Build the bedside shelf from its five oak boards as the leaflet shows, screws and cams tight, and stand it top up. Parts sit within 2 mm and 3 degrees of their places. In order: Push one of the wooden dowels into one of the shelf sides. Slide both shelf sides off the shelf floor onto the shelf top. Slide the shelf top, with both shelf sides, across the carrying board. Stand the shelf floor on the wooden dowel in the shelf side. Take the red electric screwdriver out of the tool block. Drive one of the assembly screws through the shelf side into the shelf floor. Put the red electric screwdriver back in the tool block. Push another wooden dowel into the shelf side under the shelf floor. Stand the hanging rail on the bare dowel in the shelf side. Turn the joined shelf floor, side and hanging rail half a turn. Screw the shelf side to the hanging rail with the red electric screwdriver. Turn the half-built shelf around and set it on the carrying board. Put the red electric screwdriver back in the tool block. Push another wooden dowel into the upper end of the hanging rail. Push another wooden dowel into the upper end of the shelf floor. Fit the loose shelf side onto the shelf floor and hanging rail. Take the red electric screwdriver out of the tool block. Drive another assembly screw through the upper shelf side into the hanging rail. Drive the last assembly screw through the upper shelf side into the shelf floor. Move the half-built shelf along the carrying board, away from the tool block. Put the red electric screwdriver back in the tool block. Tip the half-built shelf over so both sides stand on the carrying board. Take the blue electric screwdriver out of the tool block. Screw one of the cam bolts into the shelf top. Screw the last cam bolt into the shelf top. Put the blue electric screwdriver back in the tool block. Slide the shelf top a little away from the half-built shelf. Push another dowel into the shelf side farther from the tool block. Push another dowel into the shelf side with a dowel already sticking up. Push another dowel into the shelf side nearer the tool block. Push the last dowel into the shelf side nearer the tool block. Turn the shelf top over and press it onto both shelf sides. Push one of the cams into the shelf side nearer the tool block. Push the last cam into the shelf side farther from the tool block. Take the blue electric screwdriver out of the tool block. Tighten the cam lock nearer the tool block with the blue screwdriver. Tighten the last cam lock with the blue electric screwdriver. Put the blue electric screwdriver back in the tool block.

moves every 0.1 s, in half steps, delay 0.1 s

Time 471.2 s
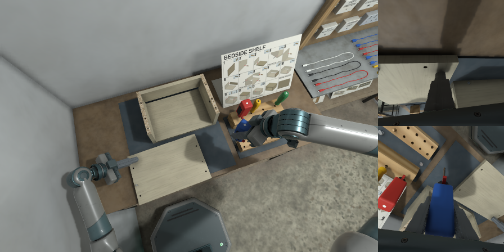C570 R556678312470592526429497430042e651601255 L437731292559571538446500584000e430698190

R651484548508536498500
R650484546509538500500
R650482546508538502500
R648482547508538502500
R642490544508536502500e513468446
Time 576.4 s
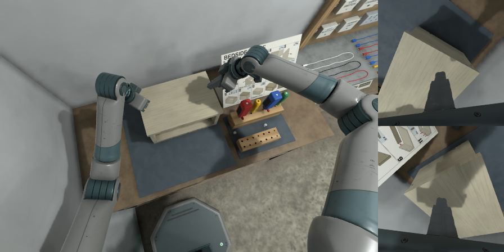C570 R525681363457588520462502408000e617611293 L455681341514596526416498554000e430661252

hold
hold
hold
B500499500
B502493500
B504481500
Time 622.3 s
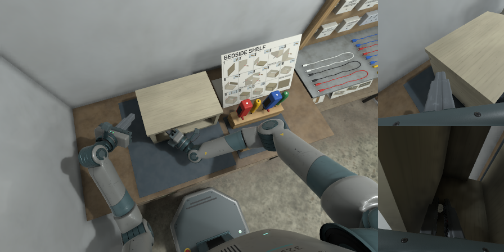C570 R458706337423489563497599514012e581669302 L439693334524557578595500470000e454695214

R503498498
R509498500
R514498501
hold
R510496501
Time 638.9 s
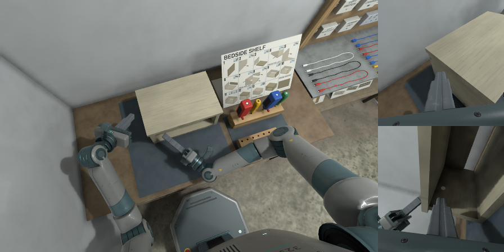C570 R474707312423489562497599515000e598675296 L438693334524557578595500470000e454695214

R607406479537500488540e602456530
R615398488541502486540e608446529
R617398492542506485500e608444524
R619400495544510484500e607442515
R623406502544516480500e610440507
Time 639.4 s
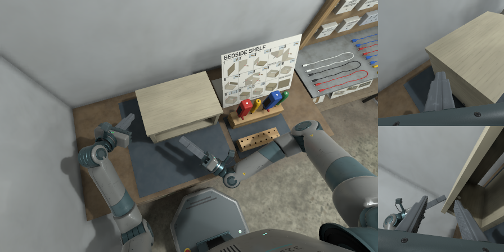C570 R498688307422480559508591540060e621664301 L438693334524557578595500470000e454695214

R628412511544520475500e612436499
R631424525542524469500e614430495
R631434541540528466500e614424491
R630448560536530462500e610414488
R626460573532530459500e605408482
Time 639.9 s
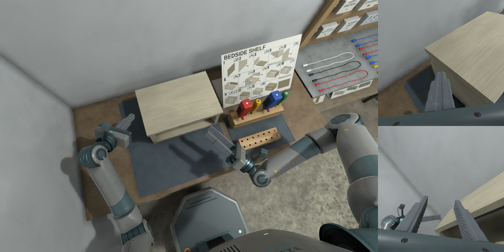C570 R526671312427478565535570562060e647648300 L438693334524557578595500470000e454695214

R621470588526528456500e599400481
R618478594521526456500e592400476
R614484601516526454500e584402473
R611490603513524454500e575408467
R611494603507524452500e569410463
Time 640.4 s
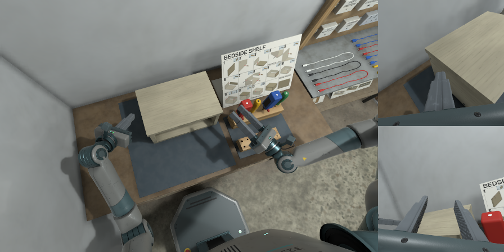C570 R549666330435487575564544563060e664631296 L438693334524557578595500470000e454695214

R613498604502524451500e561412461
R619500598493526451500
R624502586486528451500
R629500558473530453500
R627498530466530455500
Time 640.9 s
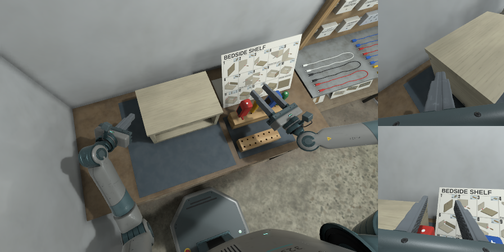C570 R578666355451513587587513547060e681608284 L439693334524557578595500470000e454695214

R609494503463526463500
R586496486466522473500
R551498485477514483500
R522500490
hold
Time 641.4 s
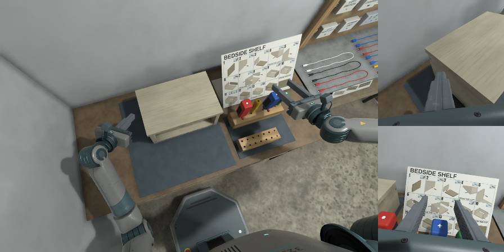C570 R598666356472541587595501530060e688600272 L439693334524557578595500470000e454695214

hold
hold
hold
hold
hold
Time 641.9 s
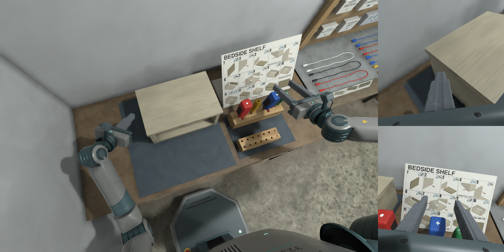C570 R598666356473542586595501530060e688600272 L439693334524557578595500470000e454695214

R497498495
hold
hold
R498496497
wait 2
R500520496502498499500
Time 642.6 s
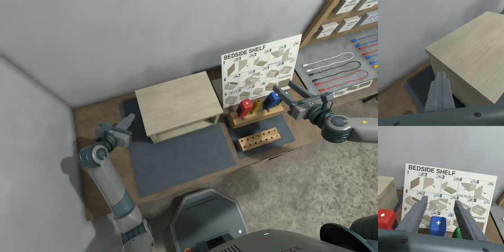C570 R598666356473542586595501530060e688600272 L439693334524557578595500470000e454695214

R501544497
R501568497502496499500
R499578498
R498580497e473528543
R498574497
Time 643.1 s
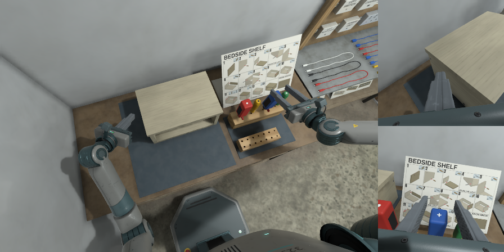C570 R598678356471541586595500532060e685604278 L439693334524557578595500470000e454695214

R498564497
R498554497499500498500
R500534496
hold
hold
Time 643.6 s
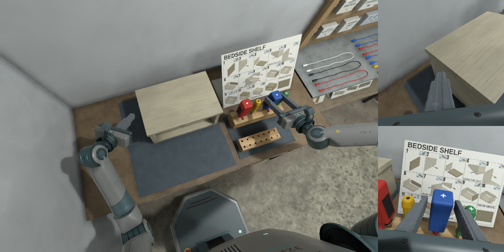C570 R598691356471542586595500532060e681609283 L438693334524557578595500470000e454695214

R498498497
R498498497500500500460
R496498497500500500460
R499498498500500500460
R499498498500500500490
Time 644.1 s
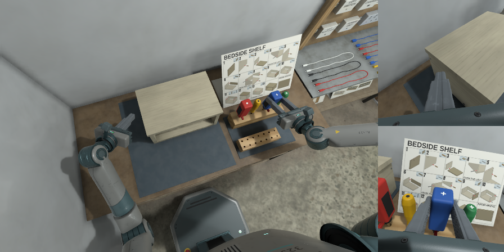C570 R598691356471542586595500532042e681609283 L438693334524557578595500470000e454695214

R499498498500500500490
R498498497500500500490
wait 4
R499474498
R499446498
R499414498
R500398496
R499402494
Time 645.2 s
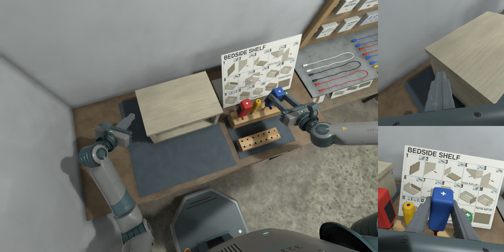C570 R598680356471543586595500532042e685604277 L439693334524557578595500470000e454695214

R500414496
R498428497
R497440499
R497460499
hold
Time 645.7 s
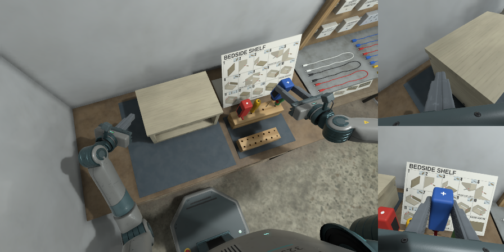C570 R598665356471543586595500532042e689599271 L439693334524557578595500470000e454695214

hold
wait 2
R501496497
R503496498 B500502500
R509496500 B500504500
R512494500 B500507500
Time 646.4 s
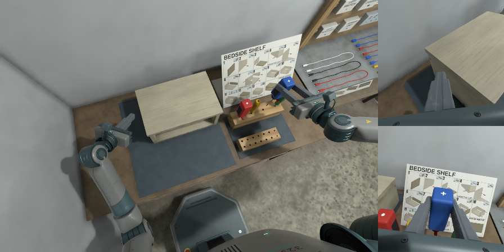C570 R598665356471542586595500532042e688599269 L438693334524557578595500470000e453695213

R514494501 B500509500
R520494503 B501511500
R525496504 B501512500
R531496506 B500513500
R533496506 B500514500
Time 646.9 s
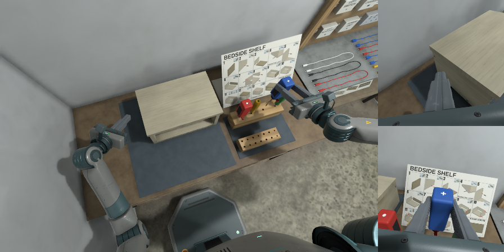C570 R598665356471542586595500532042e685598263 L433693332524557578595500470000e447695212

R535496505 B500515500
R535496505 B501516499
R534496508 B501516500
R534496508 B501516500
R534496508 B500515500
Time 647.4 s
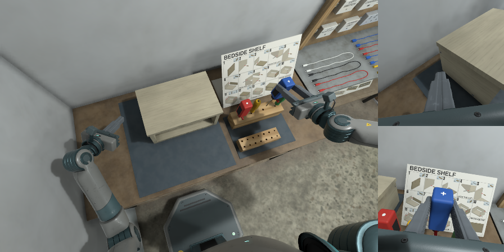C570 R598665356471542586595500532042e679596255 L425693330524557578595500470000e439695210

R535496505 B500514500
R531496503 B500513500
R530496504 B500512500
R523496503 B500510500
R518496504 B500508500
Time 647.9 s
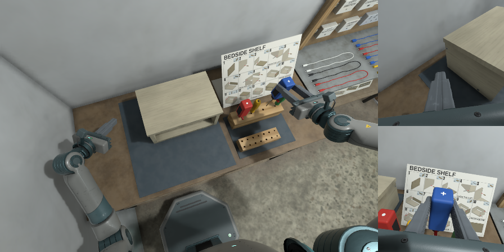C570 R598665355471542586595500532042e674595249 L418693328524557578595500470000e433695208

R514496501 B501506500
R509496500 B501504500
hold
hold
hold
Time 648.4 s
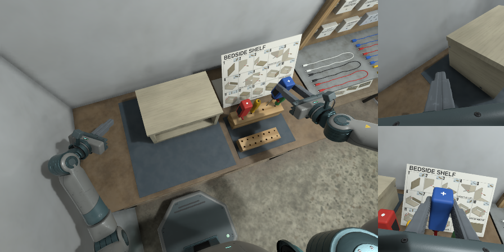C570 R598665356471542586595500532042e672595247 L416693328524557578595500470000e431695207

hold
R498494497
hold
hold
hold
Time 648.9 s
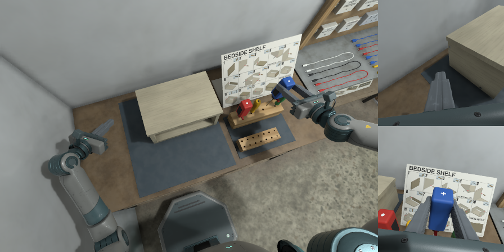C570 R598665356471542586595500532042e672595247 L416693328524557578595500470000e431695207

hold
R498494497 L498504497
Re502512495 L498512497e501514502
Re503520489 L498524497e499526503
Re505530484 L499532498e500538504
Re504532482 L499536498e500540504
Re505532484 L499538498e499540503
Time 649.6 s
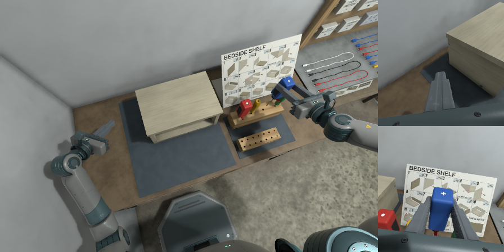C570 R598665356471543586595500532042e673599245 L416697328524557578595500470000e431701207

R498494497e503530485 L498536497e499538503
Re503526489 L498530497e499532503
R498496497 L498522497e501524502
hold
hold
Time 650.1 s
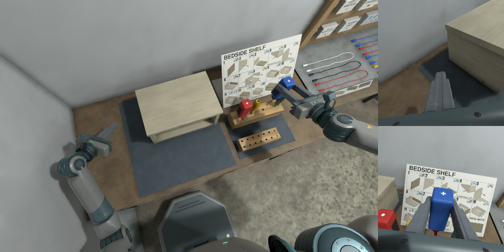C570 R598664356471542586595500532042e673604242 L416704327524557578595500470000e431707207

hold
hold
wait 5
L514486513509506495500
L532474528516514491500
L555456549526526485500
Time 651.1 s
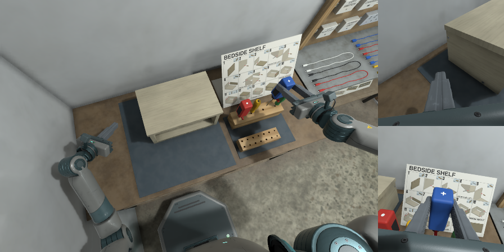C570 R598664356471542586595500532042e673604242 L418703330528554580594499467000e431707209

L573444560529536482500
L587430566525544479500
L595422563514550480500
L604422554498556488500
L609430542478556498500
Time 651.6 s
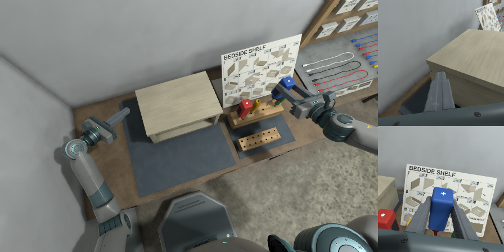C570 R598665356471542586595500532042e673604242 L437689344560537571578493438000e427700225

L615450525463550516500
L618470509456542532500
L615490500463532544500
L606500497479524548500
L589502498497518543500
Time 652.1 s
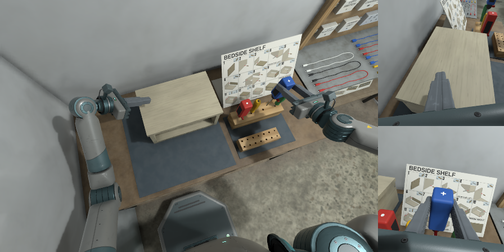C570 R598665356471542586595500532042e673604242 L461683348567563539559487420000e424686247

L568500498507512533500
L538498499508508518500
L517498497505504509500
hold
hold
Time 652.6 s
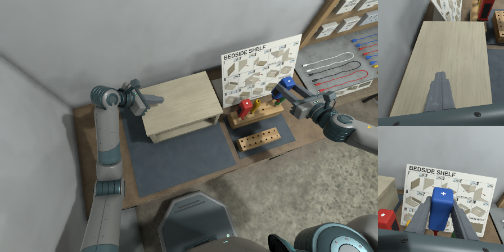C570 R598664356471542586595500532042e673604242 L472684349556574536554500416000e428682254

hold
R479484507504496503500 L501518497
R454468517505492504500 L501540497
R419448532508486509500 L501554497
R393436542509482511500 L499552498
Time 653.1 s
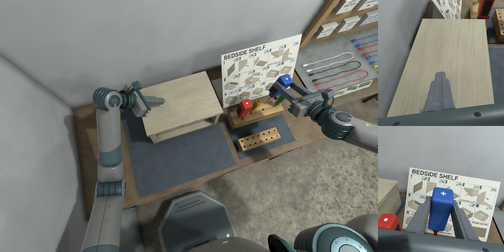C570 R592661359467540585593501536042e672605246 L473689349556574536554500416000e429684252

R371428545509478516500 L500544500498498501500
R361426539507474517500 L502538499
R352430526503470521500 L502524499
R347436513498466524500 L502526499497500502500
R340446496491464528500
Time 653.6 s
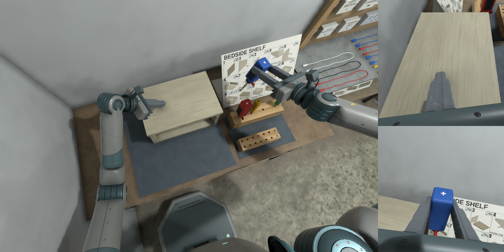C570 R562646366445531578583513554042e666608265 L473693349556574537555501416000e429685250

R337452479484462532500
R337466459477458536500e456500580
R342474440471456539500e453498575
R347486421463454539500e452490573
R355496405454452540500
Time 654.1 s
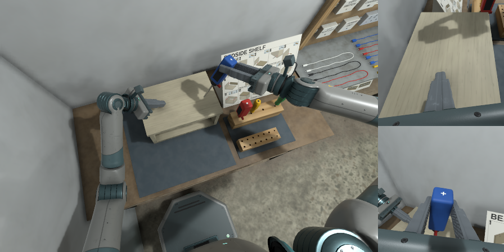C570 R527639356417524550555544571042e656609283 L473693349556574536554500416000e429685251

R366504392446452539500
R377510383442452540500
R389514377436454536500
R401516372430454535500e430500572
R416516371426456532500
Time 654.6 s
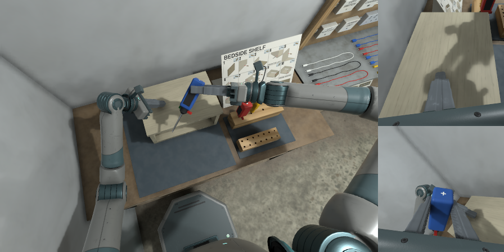C570 R500641331401510508513583554042e642608298 L473693349556574536554500416000e429685251

R427518374424460529500
R439516380421464526500
R449514384420466525500e433554544
R461512394417470524500e440558536
R469512400416472522500e441568529
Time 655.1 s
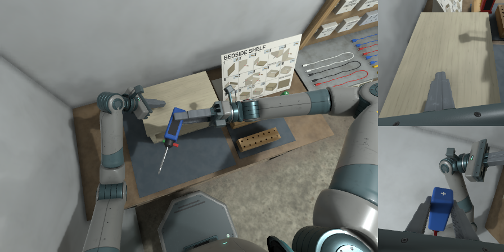C570 R487645305403486482486599496042e628617309 L473693349556574536554500416000e429685251

R478512412416476522500e446580519
R484512422415480520500e452588509
R489512435413486521500e459592500
R494512444412490520500
R501516456413494521500
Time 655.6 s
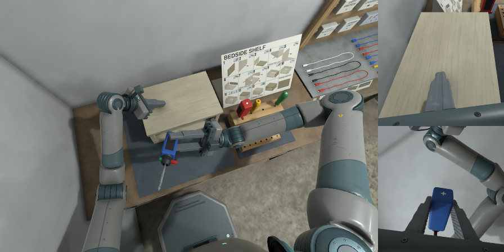C570 R484647289409461485477577440042e619632311 L473693349556574536554500416000e429685251

R505522468414496523500e470608471
R510526481414502526500e468610463
R511532491414506528500e467612457
R514540504415512529500e463614447
R517550513418516530500e460616437
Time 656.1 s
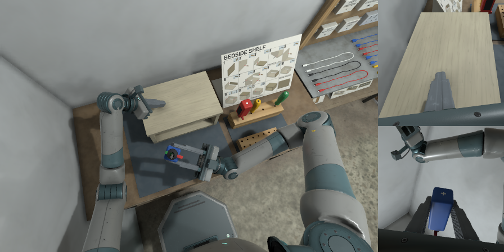C570 R486654284420445522467511406042e611660302 L473693349556574536554500416000e429685251

R518558524420522533500e456614431
R518568531424526536500e448612424
R515578540426532539500e436610419
R515588547430534542500e427604415
R512598553434538546500e417598414
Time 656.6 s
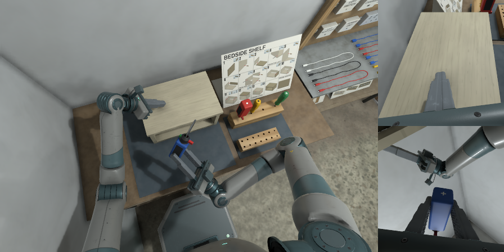C570 R489668290441450564456454423042e603680289 L473693349556574536554500416000e429685251

R506608556438542549500e411592408
R498616558443544553500e408594382
R492620559445544554500e407592355
R487626558449546556500e397582342
R484626553454544556500e385560365 L503526498497500504500
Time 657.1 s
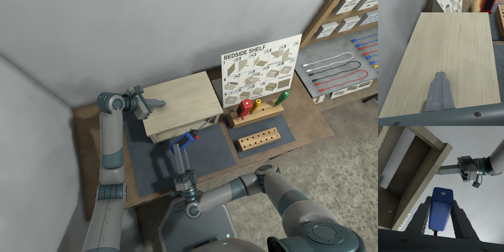C570 R489695303487476596470409473042e580705258 L473693349556574536554500416000e429685251

R482612545463538548500e391540387
R483588535470528537500e409522420
R488554523482516521500
hold
R498504505499502503500
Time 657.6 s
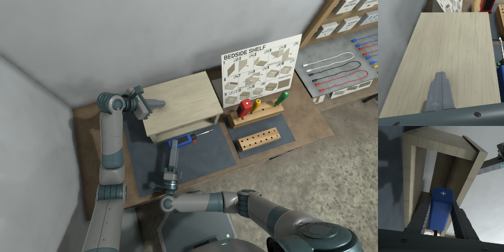C570 R486713310512496599492400497042e563710241 L473693349556574537554501416000e430685251

hold
hold
R498496524
R493494548504500500500
R488492576507500501500
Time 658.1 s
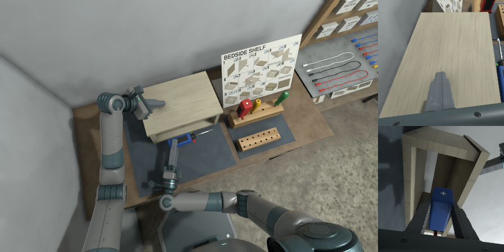C570 R486713313512495599492400496042e562710243 L473693349556574537554501416000e430685251

R486494588507498501500e480484555
R483492597507498501500e479482560
R486492597508498502500e479480560
R490492588e481482552
R497490580505500502500e487482546
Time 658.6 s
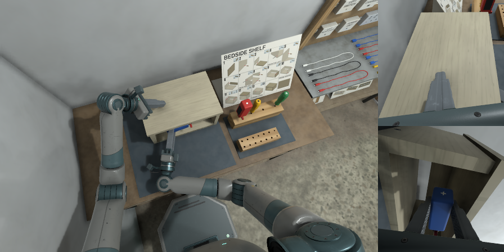C570 R482712333512490599494401490042e557706254 L473693349556574537554501416000e430685251

R502488568505500502500e493484541
R505488557505500502500
R504492536
hold
R503498505502500499500
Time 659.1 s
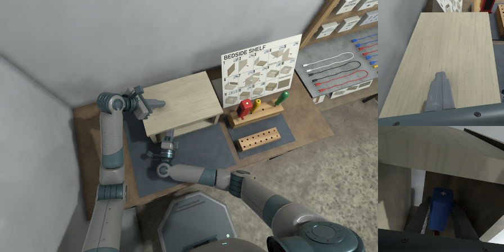C570 R482710344512487599495401488042e556704260 L473693349556574537554501416000e430685251

hold
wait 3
R502500503
R503500505
hold
hold
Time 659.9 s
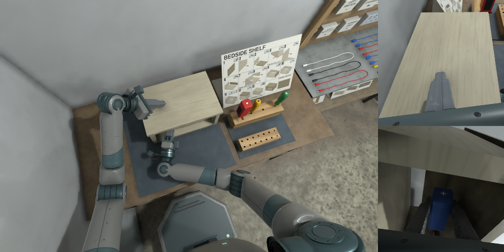C570 R482710345512487598495401487042e556704261 L473693349556574537554501416000e430685251

hold
R508498502
R512498505
R512498505502498499500
hold
hold
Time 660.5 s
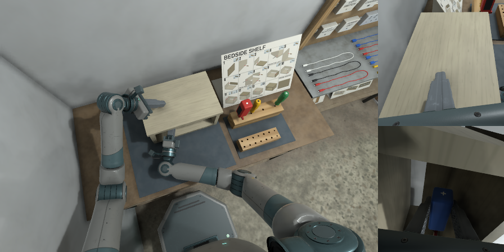C570 R484710345511487598495401487042e558704261 L473693349556574537554501416000e429685251

R500498500500500500500
hold
hold
R502500499
hold
R503500498
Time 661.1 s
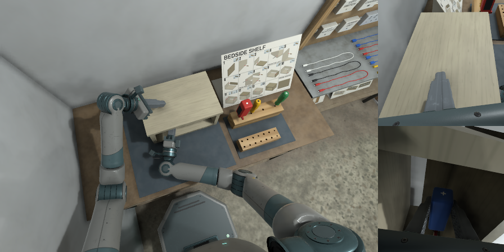C570 R484710345511487599495401487042e558704261 L473693349556574537554501416000e430685251

hold
hold
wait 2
R499498503
hold
hold
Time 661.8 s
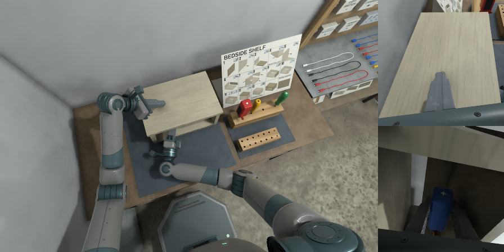C570 R484710345511487599495401487042e558704261 L473693349556574537554501416000e430685251

hold
R505498502
R509496504
R512496505
R512498505502502499500
R513498507
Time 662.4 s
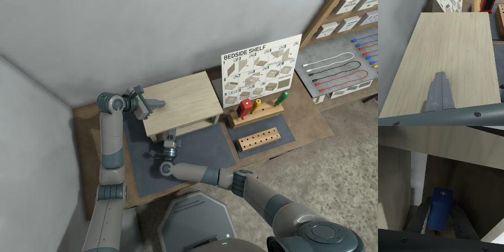C570 R485710345511487599495401487042e559704261 L473693349556574537554501416000e430685251

R513498507502504499500
hold
R513498507
R516498507501504502500
R519498510501506502500
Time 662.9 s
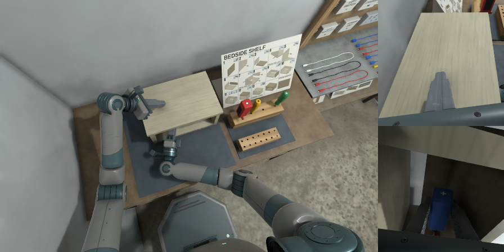C570 R485709346511486598495401487042e559704261 L473693349556574537554501416000e430685251

R519498510
R522498511500508500500
hold
R522498511
hold
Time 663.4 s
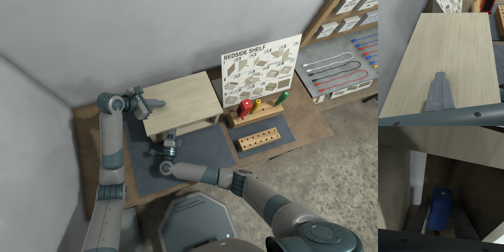C570 R485709346512487598495401487042e559704261 L473693349557574537554500416000e430685251

hold
hold
hold
hold
hold
hold
